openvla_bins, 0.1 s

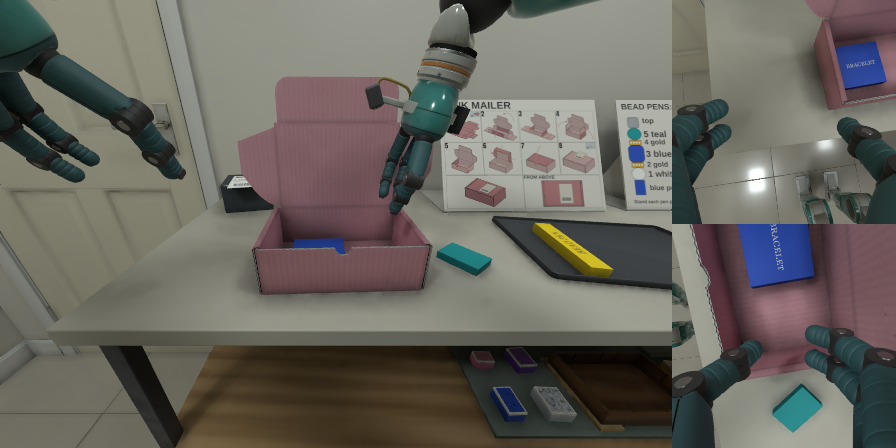R 87 -41 354, -25 85 47, 7 -46 88, 35, tips 0 -26 146, 12 25 147, -12 25 147. L -210 -59 230, 10 54 83, 98 8 -16, 90, tips 0 54 146, 12 -53 146, -12 -53 147. Base. Head 0 25. Camera 1053, 0 -91 -42

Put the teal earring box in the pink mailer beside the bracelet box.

134 129 128 128 137 132 94 128 121 128 128 134 128 128 136 128 128 128 128 128 128 128 183 128 128 128 128 128 128 128 128 128 128 128 128 128 128
